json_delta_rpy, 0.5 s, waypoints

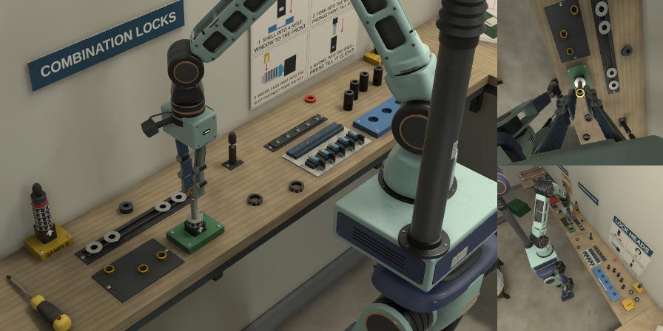R 375 271 136, 0 -1 -100, 100 0 0, 20. Base. Camera -614 1102 1154, 56 -57 -60, -71 -71 0

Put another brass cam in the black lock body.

{"arm": {"position": {"x": 0.2, "y": -0.1, "z": -31.4}, "rotation": {"roll": 0.1, "pitch": -0.1, "yaw": 0.0}, "grip": 0.12}, "base": {"forward": 0.3, "left": 0.2, "turn_left": 0.0}}
